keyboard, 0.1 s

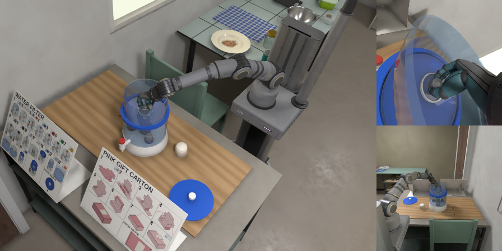R -70 1090 1036, 0 100 0, -75 0 67, 24, tips 16 20 104, 20 55 105, 5 58 105. Base. Camera 1317, 9 75 66, 99 -11 0

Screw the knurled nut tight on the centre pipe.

> r5 x15
